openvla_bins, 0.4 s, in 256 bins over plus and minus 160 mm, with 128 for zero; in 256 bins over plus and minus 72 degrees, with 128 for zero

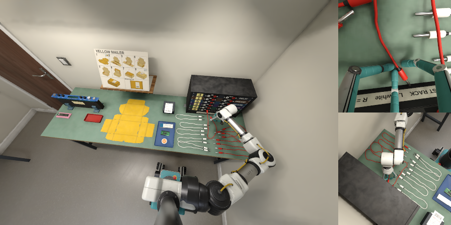R 450 74 1147, -7 32 95, -76 -63 15, 13, tips 0 -8 199, 19 11 199, -7 4 199. Base. Camera 1862, -1 -51 -86

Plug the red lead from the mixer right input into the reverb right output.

127 128 128 128 128 128 7 128 132 128 125 126 128 130 127 128 128 128 128
